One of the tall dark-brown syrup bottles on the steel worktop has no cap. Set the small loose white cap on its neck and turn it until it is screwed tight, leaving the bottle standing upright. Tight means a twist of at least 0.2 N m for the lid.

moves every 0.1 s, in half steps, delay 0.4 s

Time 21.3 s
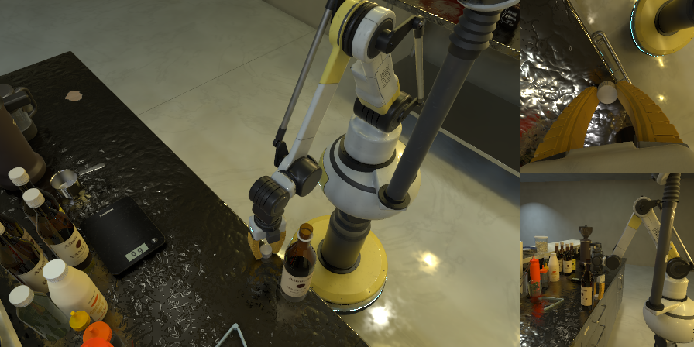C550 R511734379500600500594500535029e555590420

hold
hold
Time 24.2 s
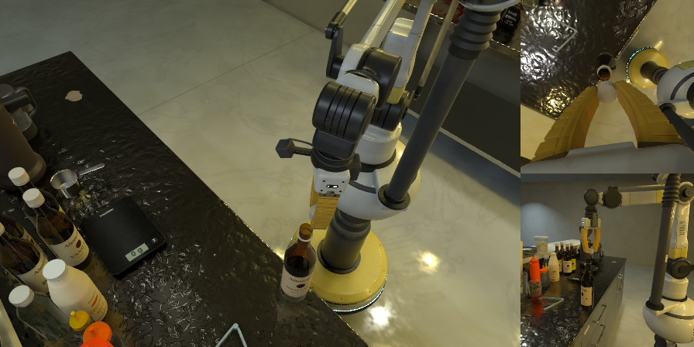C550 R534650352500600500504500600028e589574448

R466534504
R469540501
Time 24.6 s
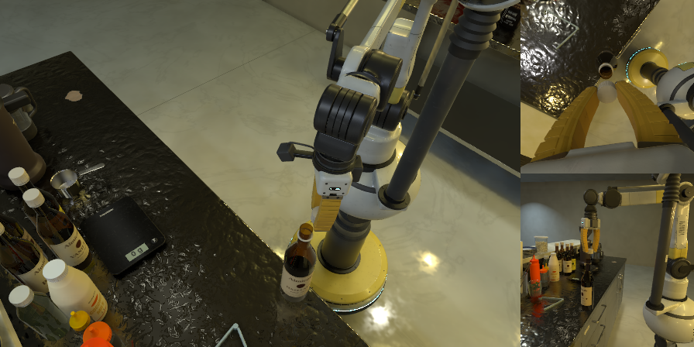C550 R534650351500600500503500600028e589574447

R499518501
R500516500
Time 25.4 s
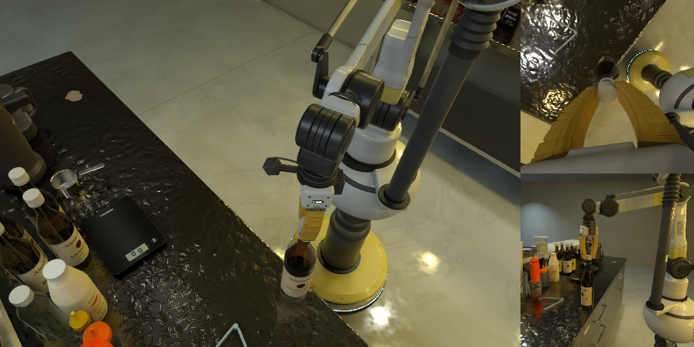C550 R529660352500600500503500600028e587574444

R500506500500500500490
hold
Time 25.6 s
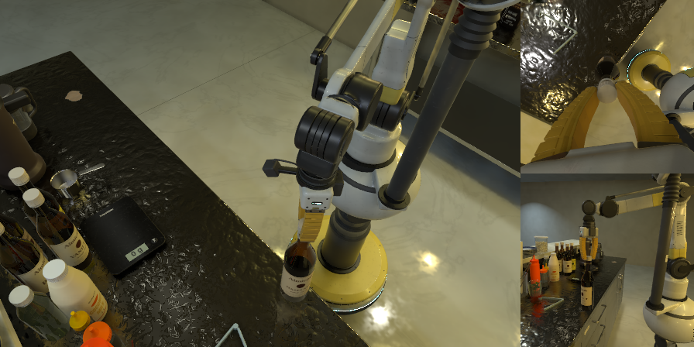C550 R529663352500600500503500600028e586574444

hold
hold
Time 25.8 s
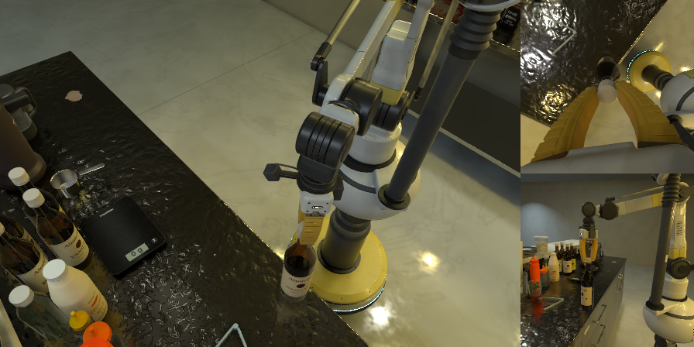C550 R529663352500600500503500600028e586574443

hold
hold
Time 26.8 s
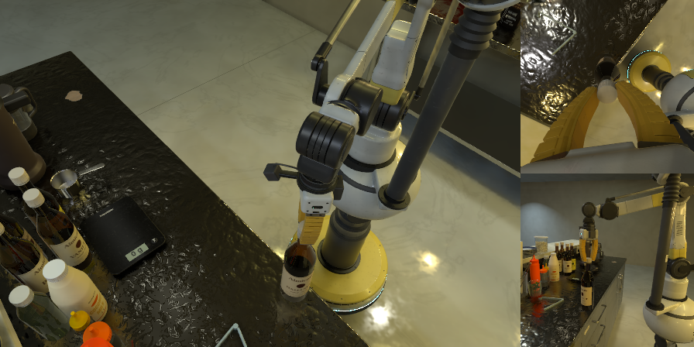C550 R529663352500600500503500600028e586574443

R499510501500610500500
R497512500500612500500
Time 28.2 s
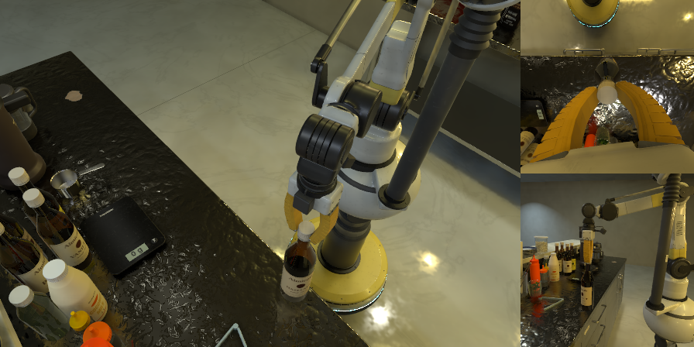C550 R529665352500600500565500424030e586575443

R499516499500614500500
R499516499500612500500
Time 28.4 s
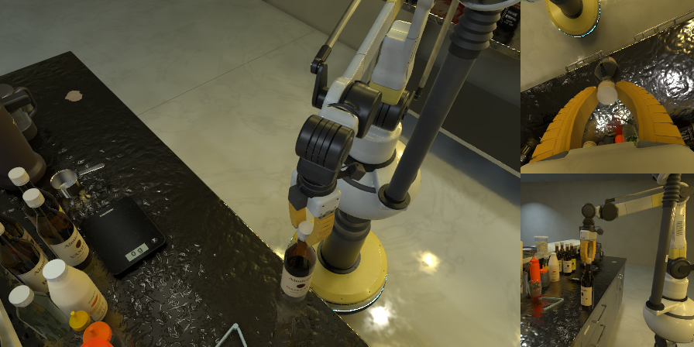C550 R529665352500600500530500405030e586575443

R499516499500612500500
R499514499500610500500
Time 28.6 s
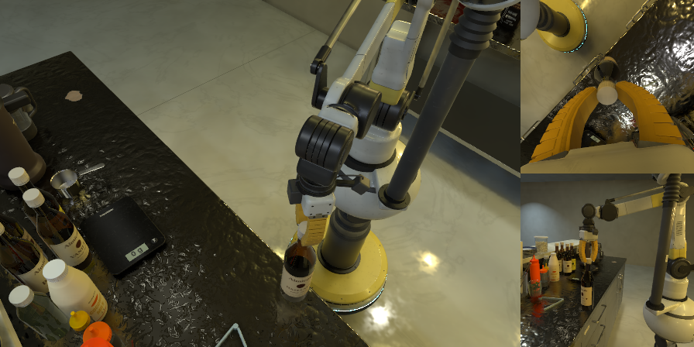C550 R529665352500600500491500400030e586575443

R499514499500612500500
R499514499500610500500
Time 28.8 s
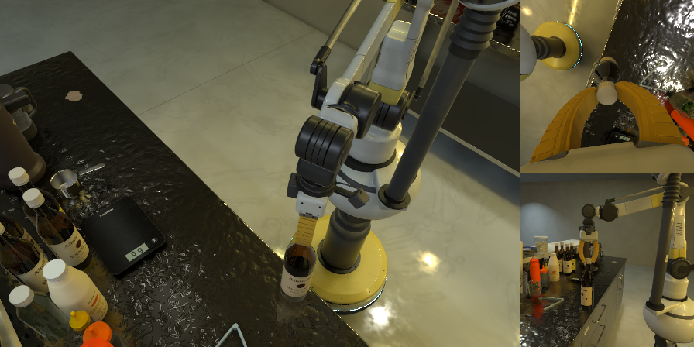C550 R529665352500600500453500412031e586575443

R499514499500594500500
R499514499500574500500
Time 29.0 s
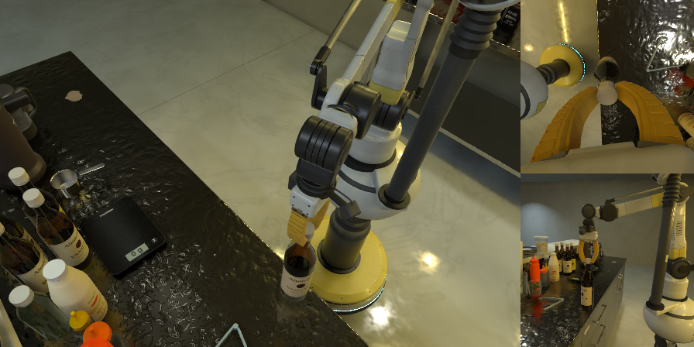C550 R529665352500600500423500436031e586575443

R499514499501544501500
hold
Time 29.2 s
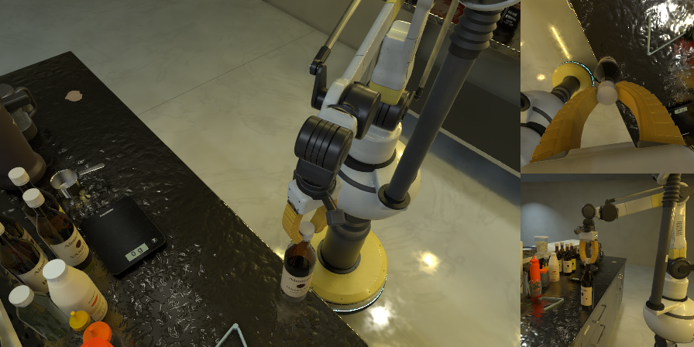C550 R529665352500600500405500470031e586575443

R499514499500504500500
hold
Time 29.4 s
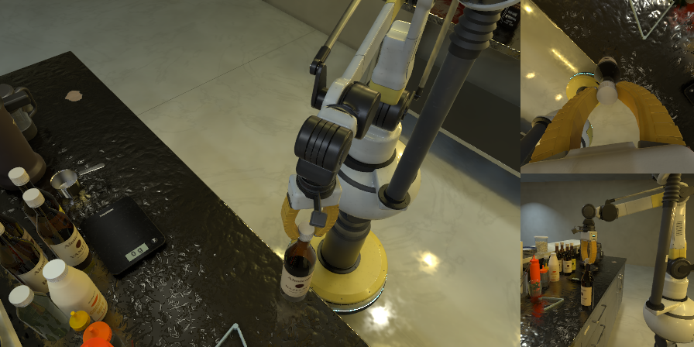C550 R529665352500600500400500500031e586575443

R499512499
R499504499
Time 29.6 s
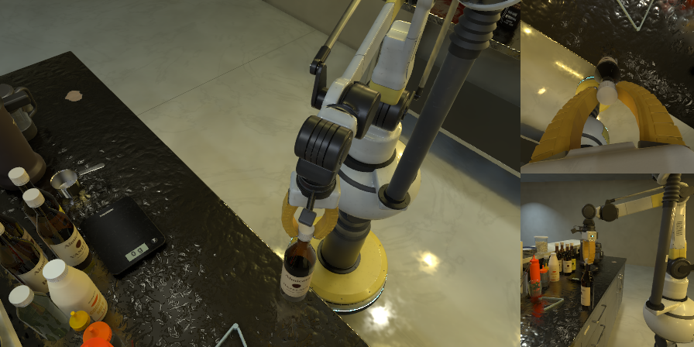C550 R529665352500600500401500511031e586575443

R500496500500502500530
R500496500
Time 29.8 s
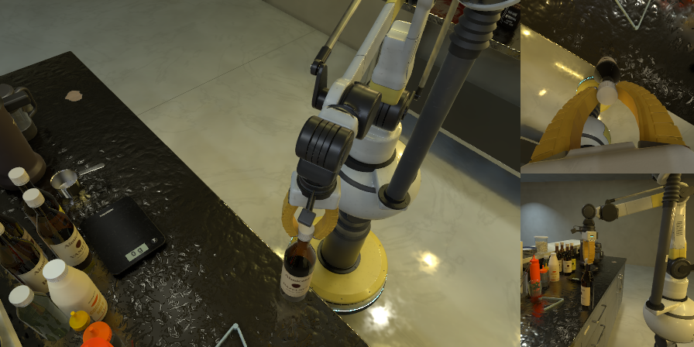C550 R529665352500600500401500512031e586575443

hold
hold
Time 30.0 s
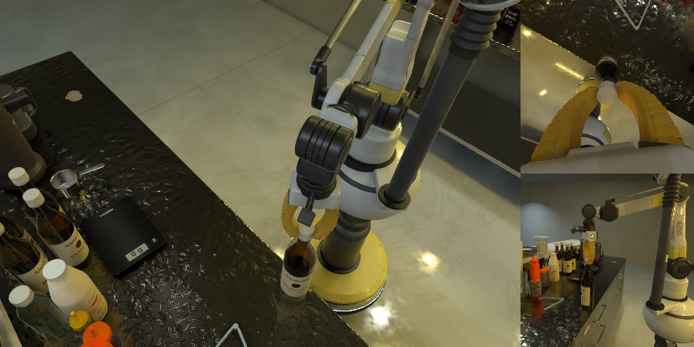C550 R529665352500600500401500513030e586575443

hold
hold
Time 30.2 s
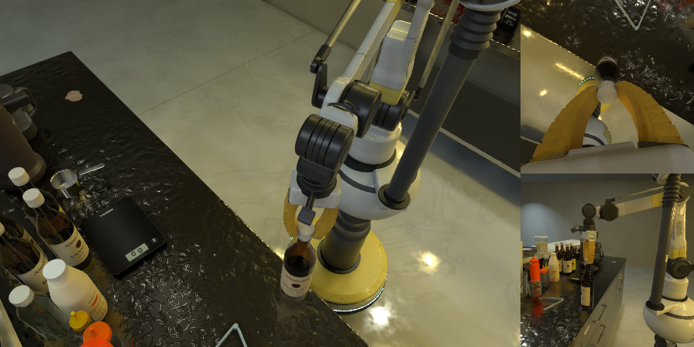C550 R529664352500600500401500513029e586575443

R501494501500500500526
R501470501
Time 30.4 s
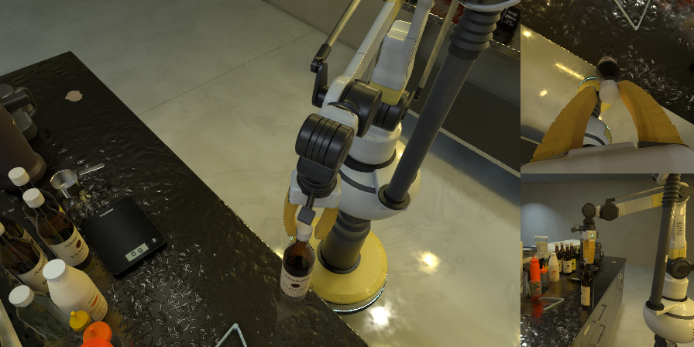C550 R529664352500600500401500513062e586575443

R501442501500500500531
R504420504
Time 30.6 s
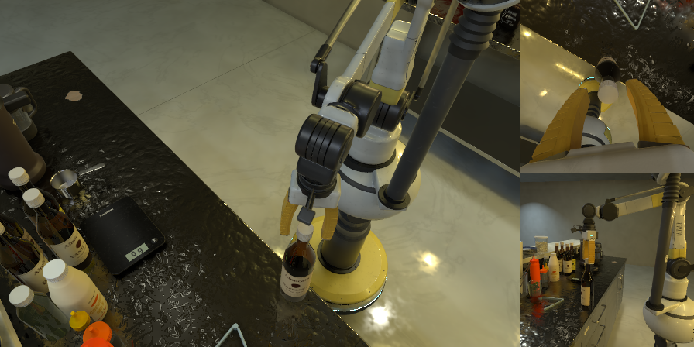C550 R529664352500600500401500513065e586574443

R505412509
R506430513
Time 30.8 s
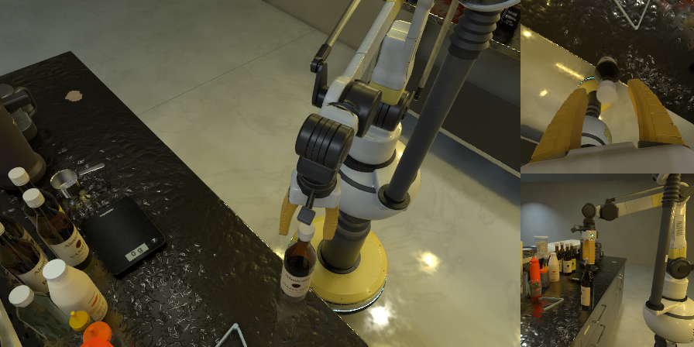C550 R529664352500600500401500513090e587574444

R506454513
R504480507
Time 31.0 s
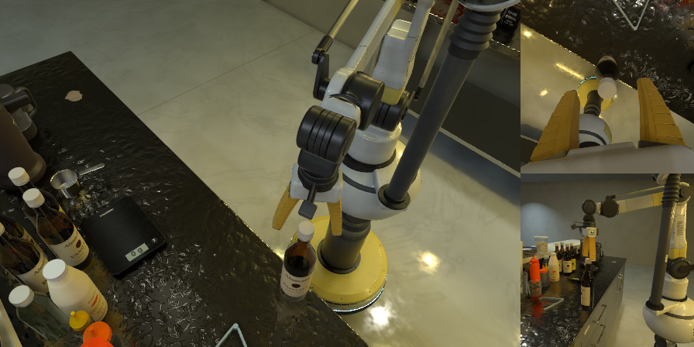C550 R529656352500600500401500513111e588574446

R501492501
hold
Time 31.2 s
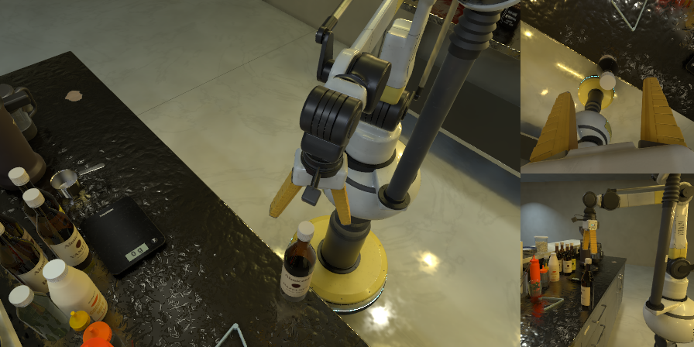C550 R530647353500600500401500513111e589574448

hold
hold
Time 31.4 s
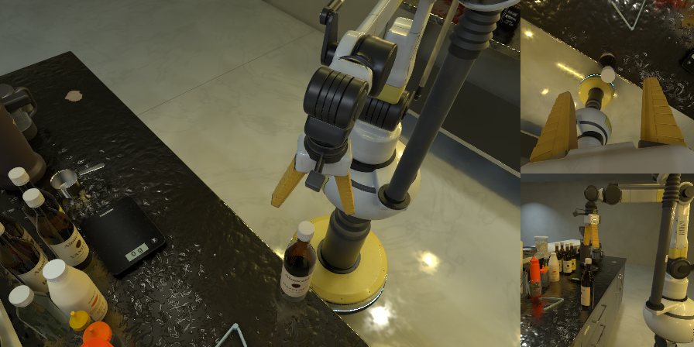C550 R531644354500600500401500513111e590574449

hold
hold
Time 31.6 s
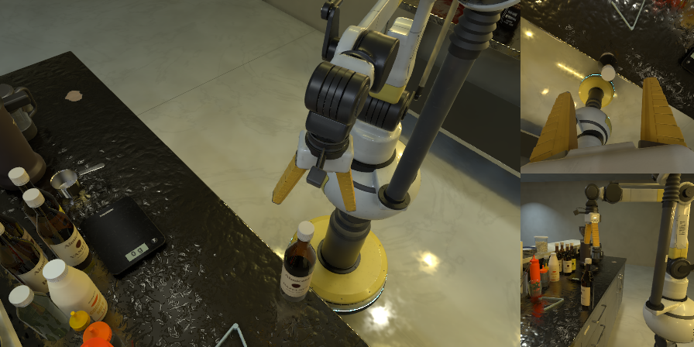C550 R531643354500600500401500513111e590574449

hold
hold
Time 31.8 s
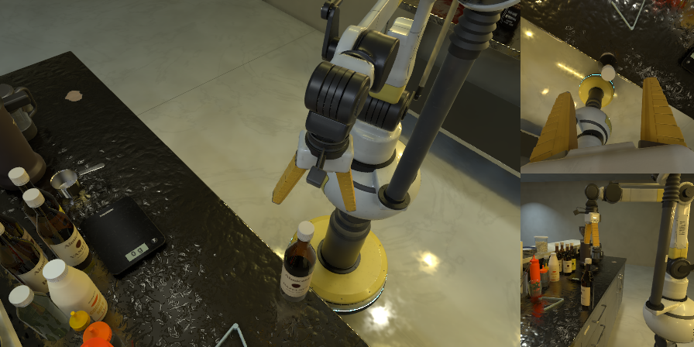C550 R531643354500600500401500513111e590574449

hold
hold
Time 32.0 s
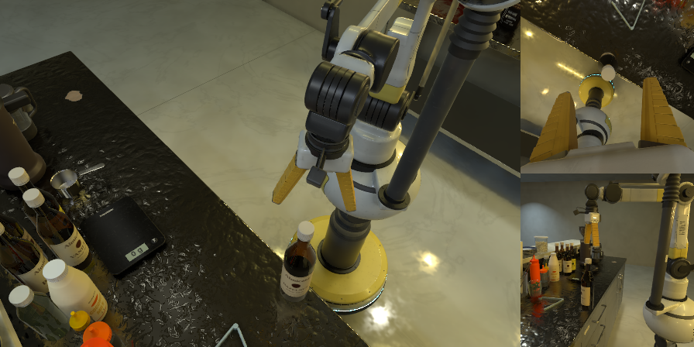C550 R531643354500600500401500513111e590574449

hold
hold
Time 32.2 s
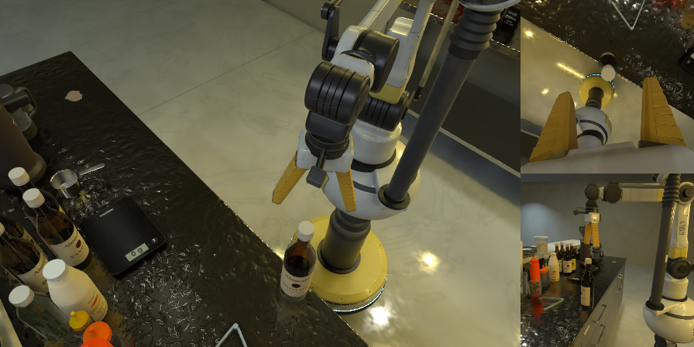C550 R531643354500600500401500513111e590574449

hold
hold
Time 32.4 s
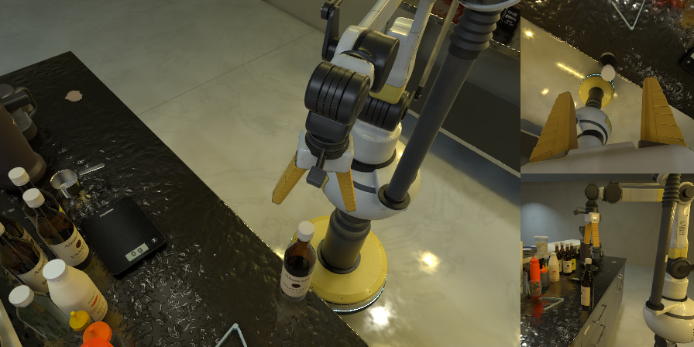C550 R531643354500600500401500513111e590574449

done
